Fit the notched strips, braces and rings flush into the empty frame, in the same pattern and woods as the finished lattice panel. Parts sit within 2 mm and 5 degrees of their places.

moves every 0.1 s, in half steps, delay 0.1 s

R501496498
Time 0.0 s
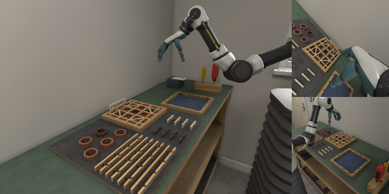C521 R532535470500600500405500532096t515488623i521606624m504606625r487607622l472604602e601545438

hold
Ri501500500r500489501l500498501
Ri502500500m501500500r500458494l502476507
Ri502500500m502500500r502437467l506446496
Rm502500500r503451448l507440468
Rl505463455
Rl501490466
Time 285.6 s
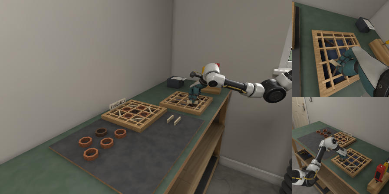C521 R571604498486598488472508596002t515540624i521557624m503556627r490540566l479539559e660577459

R503508497
R504504499
R508502500
R508500500499500498500
R506500500502500493500
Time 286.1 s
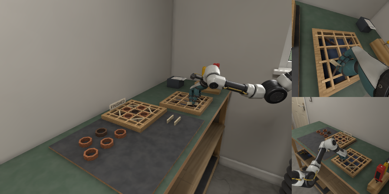C521 R572607498487598488472508596002t515540624i521557624m503556627r490540566l479539559e661578459

R500498500505500490500
R496498495514500483500
R495500491523500480500
R498500488522500483500
R501500489514500492500
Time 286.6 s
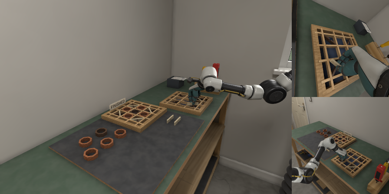C521 R571608497499600500472500596002t515540624i521558624m503556627r490540566l479539559e656576454

hold
R502500499502500499500
R501502502
R499502502
hold
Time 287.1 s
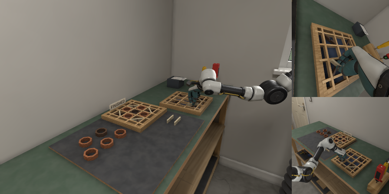C521 R571608497502600504472496596002t515540624i521558624m503556627r490540566l479539559e655575451

Rt501513496m501497498
hold
Rm501496498
Rt501513495m501494497
Rt500507498i500496499m501497499
Rt499500500i500499500m499500500
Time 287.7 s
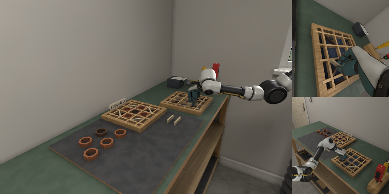C521 R571608497501600504472497596002t515540625i521558624m504557626r490540566l479539559e654575451

Rt500498500i500502500m499502500
Rt500496500i499504500m499504500
hold
Ri500502500
Rt500497501i500498500
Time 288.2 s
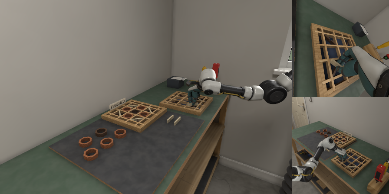C521 R571608498501600504472497596008t515538624i520562625m503560627r490540566l479539559e654575452

Rt500496501i501495500
R503496495
R503492495t500495501
R501482496500498500500
R500466492t500497500
